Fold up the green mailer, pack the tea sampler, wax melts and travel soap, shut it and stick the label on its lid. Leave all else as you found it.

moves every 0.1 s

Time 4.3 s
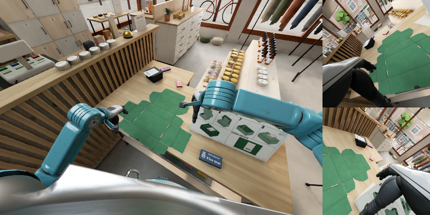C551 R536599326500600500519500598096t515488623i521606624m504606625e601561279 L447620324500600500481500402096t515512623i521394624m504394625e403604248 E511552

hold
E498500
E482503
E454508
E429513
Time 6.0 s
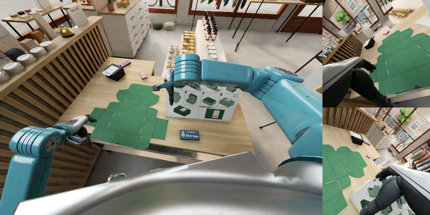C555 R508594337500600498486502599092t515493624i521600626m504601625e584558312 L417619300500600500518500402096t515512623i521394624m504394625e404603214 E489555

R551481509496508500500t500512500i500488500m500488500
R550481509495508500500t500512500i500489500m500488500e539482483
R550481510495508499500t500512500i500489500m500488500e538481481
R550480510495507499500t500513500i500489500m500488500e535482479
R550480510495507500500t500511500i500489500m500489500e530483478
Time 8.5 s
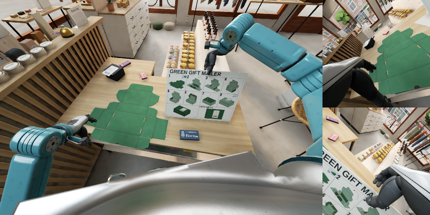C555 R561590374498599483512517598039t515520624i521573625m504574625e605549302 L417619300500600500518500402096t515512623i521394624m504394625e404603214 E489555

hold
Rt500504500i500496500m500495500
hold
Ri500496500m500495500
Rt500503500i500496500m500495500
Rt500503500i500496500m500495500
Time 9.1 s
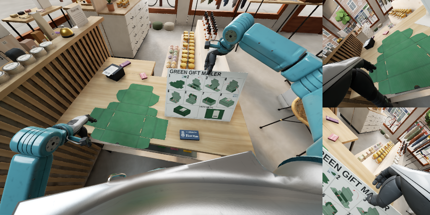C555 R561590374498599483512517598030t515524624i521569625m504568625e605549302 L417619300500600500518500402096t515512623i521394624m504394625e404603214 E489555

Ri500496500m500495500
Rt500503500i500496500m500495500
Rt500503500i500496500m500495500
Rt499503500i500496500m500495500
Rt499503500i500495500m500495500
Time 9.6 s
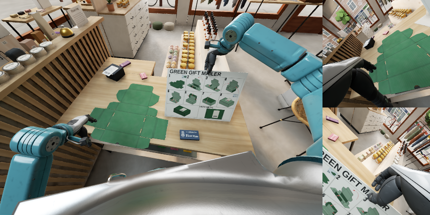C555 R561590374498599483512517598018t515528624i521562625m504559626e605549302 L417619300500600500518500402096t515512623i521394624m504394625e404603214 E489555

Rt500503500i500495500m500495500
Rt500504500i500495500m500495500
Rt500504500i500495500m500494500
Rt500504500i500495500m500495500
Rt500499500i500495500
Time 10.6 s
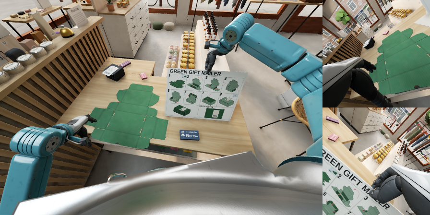C555 R561590374498599483512517598000t516537623i521550624m504550625e605549302 L417619300500600500518500402096t515512623i521394624m504394625e404603214 E489555

Rt502521491i499487494m501491495
Rm501490495
hold
hold
R505499508
R510498517
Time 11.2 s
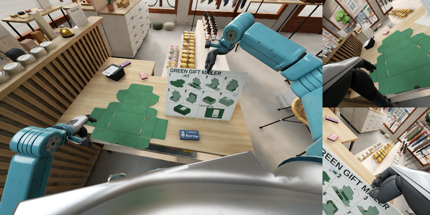C555 R562589376498598483512517598000t516537623i523549624m505550625e605549302 L417619300500600500518500402096t515512623i521394624m504394625e404603214 E489555

R513498523
R513499524
R515499524
R514499524
R514499524
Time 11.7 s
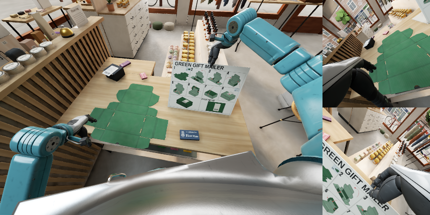C555 R570589389497598482512518598000t516537623i523550624m505549625e599548307 L417619300500600500518500402096t515512623i521394624m504394625e404603214 E489555

R513500522
R509499514
hold
hold
hold
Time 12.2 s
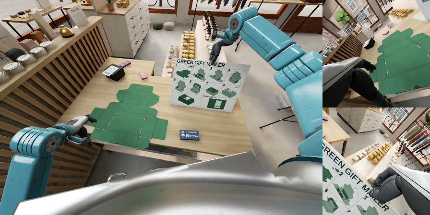C555 R573589393497598483512517598000t516537623i523550624m505549625e595547310 L417619300500600500518500402096t515512623i521394624m504394625e404603214 E489555

R500500500500499500500
hold
Ri497486493
hold
Rt501511497i499493497m500495498
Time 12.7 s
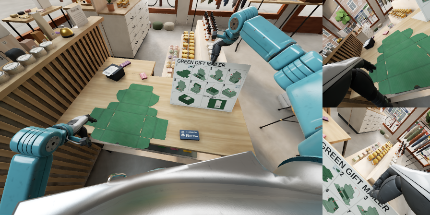C555 R573589393497598483511518598000t515537623i517550624m505549625e595547310 L417619300500600500518500402096t515512623i521394624m504394625e404603214 E489555

Rt501500500i504499500m500499500
Rt501499500i504501500m500501500
Rt501499500i502501500m500502500
Rt500498499i501502499m500502499
Rt500497500i501502500m500503500
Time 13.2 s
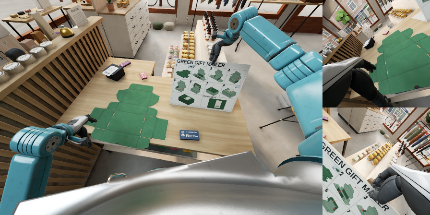C555 R573589393498598483511518598003t516534623i523553624m505552625e595547310 L417619300500600500518500402096t515512623i521394624m504394625e404603214 E489555

Rt499491500i501512500m500513499
Rt499491501i500517501m500514500
Rt499494501i498515500m500512500
Rt500498501i498506501
Ri499500501
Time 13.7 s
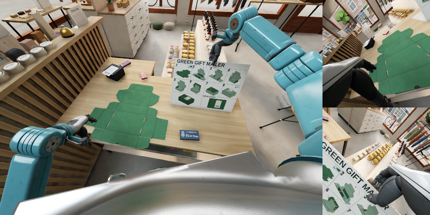C555 R573589393498598483511518598028t515526624i522569625m504567625e595547310 L417619300500600500518500402096t515512623i521394624m504394625e404603214 E489555

hold
Ri500498500
hold
hold
R501487504t500495500i500506500m500506500
R501474505t500489500i500511500m500511500
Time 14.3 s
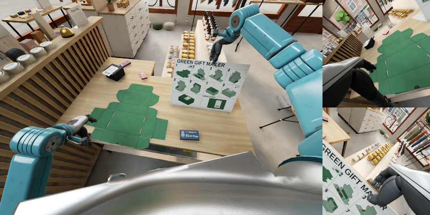C555 R573586394497598483511518598032t515524624i522570626m504570625e594546310 L417619300500600500518500402096t515512623i521394624m504394625e404603214 E489555

R498472494500501500500t500484500i500516500m500516500
R495480478500503499500t500482500i499517500m500517500
R494490462500504499500t500482500i499518500m500518500e530501480
R491499452500504500500t500482500i500517500m500518500e534501476
R484505449t500483498i500517498m500518500e530505475
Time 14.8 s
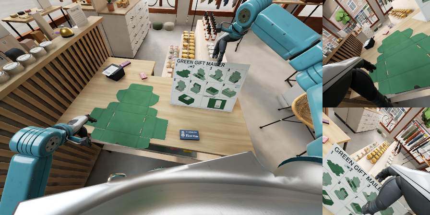C555 R569579378498599484517516597086t515496625i521598626m504598625e604544304 L417619300500600500518500402096t515512623i521394624m504394625e404603214 E489555

R477507451501499501500t500488498e522505480
R468509458502495501500m500506500
R462512465503491500500
R457513470504489500500
R456512472505488501500
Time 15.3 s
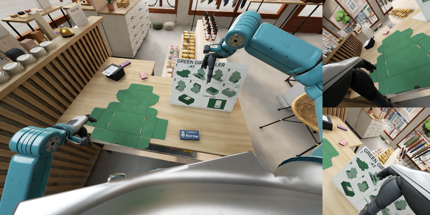C555 R551584359499600491504510599096t515487623i521606624m504606625e610547298 L417619300500600500518500402096t515512623i521394624m504394625e404603214 E489555

R456512472505488501500
R456513473505488500500
R456513473505488500500e486509510
R458511475505488500500
R473506484
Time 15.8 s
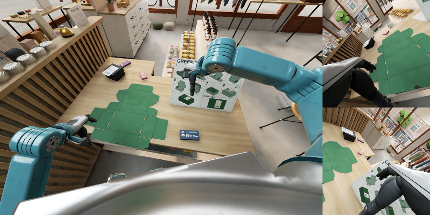C555 R530590347500600500484501599096t515487623i521606624m504607625e604553302 L417619300500600500518500402096t515512623i521394624m504394625e404603214 E489555

R490503494
hold
R501500500500499501500
hold
R500500500500500500500
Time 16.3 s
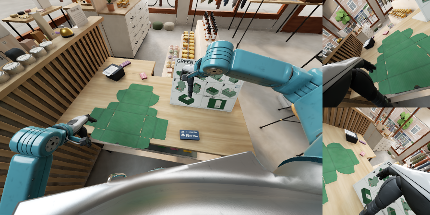C555 R528590346500600500482500598096t515487623i521606624m504607625e603554302 L417619300500600500518500402096t515512623i521394624m504394625e404603214 E489555

B497503495
B491511482
R500499499 B483521464
B475531449
B471537441
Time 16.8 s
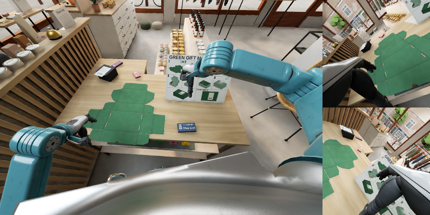C555 R528590346500600500482500598096t515487623i521606624m504607625e602554307 L417619300500600500518500402096t515512623i521394624m504394625e406603214 E489555

B471538439
B474534445
B480525458
B489514476
hold
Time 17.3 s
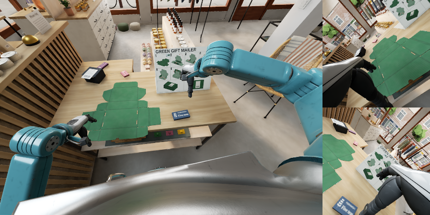C555 R528590346500600501482499598096t515487623i521606624m504607625e603554304 L417619301500600500518500402096t515512623i521394624m504394625e404603215 E489555

hold
hold
hold
hold
hold
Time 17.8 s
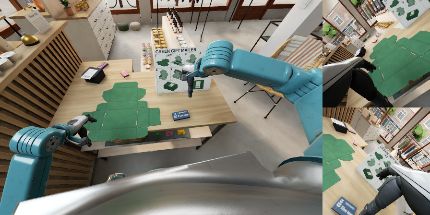C555 R528590346500600500482500598096t515487623i521606624m504607625e603554303 L417619300500600500518500402096t515512623i521394624m504394625e404603214 E489555

hold
R483508505499499499500t500505502i500490502m500495500 L489497516499499500500t500496501i500505501m500505500
R465515510497497497500t500511502i500485502m500489500 L477494533497497501500t500490501i500510501m500511500
R455519514497496496500t500512501i500485501m500488500 L470493542496497501500t500489501i500512501m500512500
R456519514497496497500t500512501i500489500m500488500 L471493542496497501500t500487500i500512500m500512500
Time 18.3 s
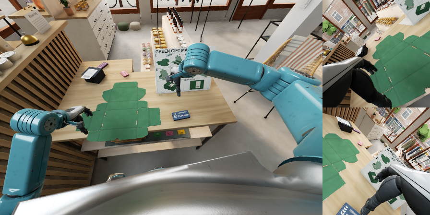C555 R514596350504600496478504597081t515497625i521590626m504595625e591557309 L408617313499600495521496402081t515502624i521406626m504405625e401602226 E489555

R458518511497496497500t500508500i500490500m500488500 L472492540497497501500t500488500i500511500m500512500
R458517511497496497500i500491500m500488500 L473492540497497501500t500488500i500511500m500512500
R456518512498496497500t500502498i500496500m500494500e454502512 L472493541497497501500t500495500i500502500m500502500
R456519513498497497500t500507499i500497500m500495500 L471493541497496502500t500484499i500509499m500504499
R458519512497497497500t500499500m500499500 L472492540497496502500t500497500i500503500m500504500
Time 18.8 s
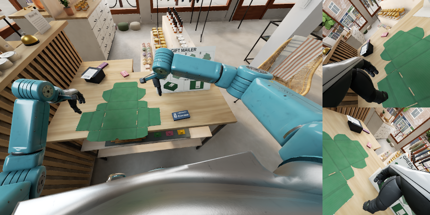C555 R492606356511599491473512595059t515507624i521581626m504583625e567560316 L393613334497599488528490405052t515485624i521419625m504416625e397594249 E489555

R461517511497496498500t500508500i500493499m500495499 L472492540497497502500t500492500i500507500m500505500
R475510507t500502500i500500499m500498500 L472493540497497501500t500504500i500499500
R491504503t500504500i500501500 L474494538498497501500t500503500i500499500
R500501501501500500500t500503500i500501500m500499500 L484495524499498501500
R501500500t500515498i500491499m500495499
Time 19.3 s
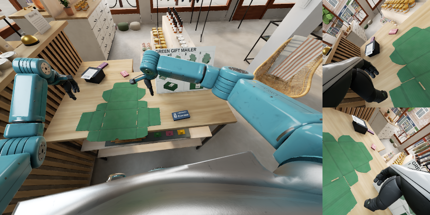C555 R483610358513599489470514594052t515512625i521579625m504580625e554561317 L381610351497599483532485407051t515486624i521420625m504420625e397582268 E489555

Rt500501500i500501500m499500500
Rt500499500m500502500
hold
hold
hold
R500500501
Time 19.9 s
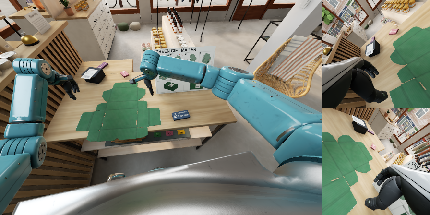C555 R483610358513599490470514594052t515514624i521580625m504581625e554561317 L381610351496599484532486406052t515487624i521420625m504420625e397582268 E489555

hold
hold
hold
R500502500 L500502500
R500508500e499516498 L500508501e501508501
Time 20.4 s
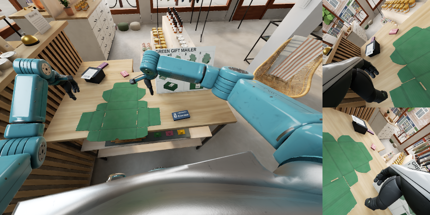C555 R483610359513599490470514594052t515514624i521580625m504581625e554561317 L381610351496599484532486406052t515487624i521420625m504420625e397582268 E489555

R500516500e498531497 L500516501e501517502
R500523500499500500500e497540497 L500523500e500525502
R500526501e497541497 L500527500e500527501
R500528500e497540497 L500528500e500527501
R500524499e498535498 L500524500e499525501
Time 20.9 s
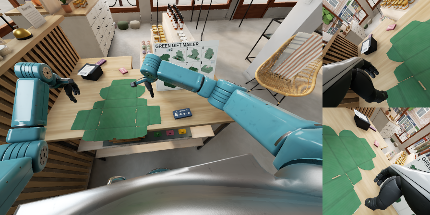C555 R484612356512599489470515594052t515514624i521580625m504581625e553569312 L382612348496599484532486406052t515487624i521420625m504420625e398583265 E489555

R500521500e498531500 L500521500e499524502
R500520501e498530500 L500520500e499524502
R500521500e498530500 L500520500e498524502
R500521500e498531500 L500521500499500500500e498524502
R500520500e497531500 L500521500e498524502
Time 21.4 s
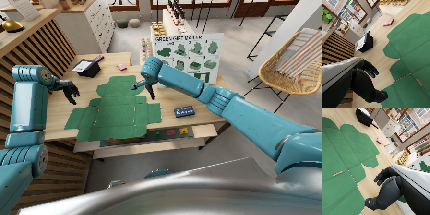C555 R485612353512599489470514594052t515514624i521580625m504581625e553575309 L382612345496599483532485406052t515487624i521420625m504420625e398586263 E489555

R500520499e497532500 L500520500e498524502
R500519500e496532499 L500518500e498525501
R500515500e495532500 L500515500501500500500e497524502
R500509500e494525498 L500508500e497517502
R500502500501500500500e495513497
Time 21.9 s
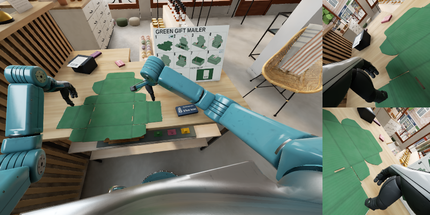C555 R485609348512599489470514594052t515514624i521580625m504581625e552580304 L383609340496599484532486406052t515487624i521420625m504420625e398587259 E489555

hold
R500500499
L500502500
hold
E501500
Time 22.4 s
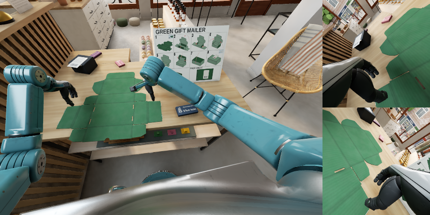C555 R485609348512599490470514594052t515514624i521580625m504581625e551581304 L383609341496599484532486406052t515487624i521420625m504420625e398587260 E489555

E515492
E541478
E565464
E572460
E555469
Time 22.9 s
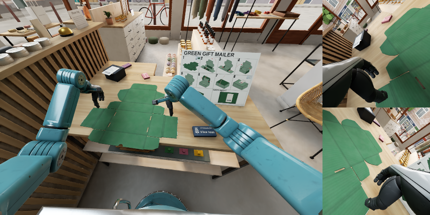C548 R511611347510599487491514599052t515514624i521580625m504581625e565583289 L409611361493599485511486402052t515487624i521420625m504420625e406589279 E502548

hold
hold
hold
hold
hold
hold
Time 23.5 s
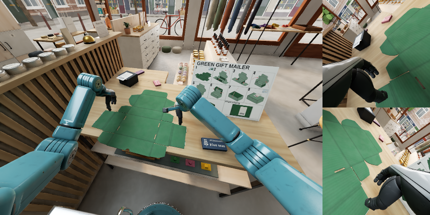C545 R523613344508599486502514599052t515514624i521580625m504581625e571584280 L424613369491599486500486401052t515487624i521420625m504420625e411590288 E508545

R499506499 L500506499
R499513498 L500512498
R499516498 L500516497
R499515499 L500515497
R498515498 L500516497
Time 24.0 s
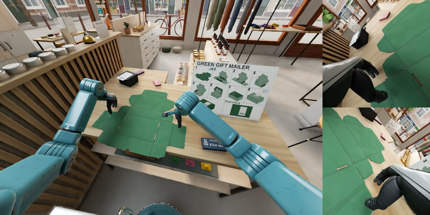C545 R522619343508599486502514599052t515514624i521580625m504581625e571587278 L424619368491599486500486401052t515487624i521420625m504420625e411592286 E508545

R497515497 L501514497
R494510495 L503510493
R491504493 L505504490
R489503491499500500500 L505503487
R490503491 L504503487
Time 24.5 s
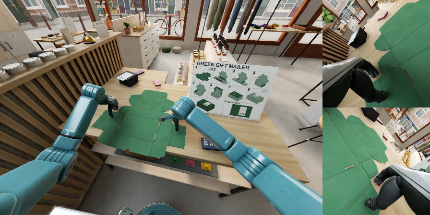C545 R519622340508599487503513599052t515514624i520581625m504581625e569589277 L426622364491599487500487401052t515487624i521418625m504420625e411596282 E508545

R493503489499501500500i501499500 L502503486499502501500
R497503487499503500500 L501503484499504501500i501502500
R501503484498505500500 L501503481498505500500
R503503482498506499500 L502503479498506500500i501503500
R506503480498507499500i501497501e508503496 L504503477498507500500
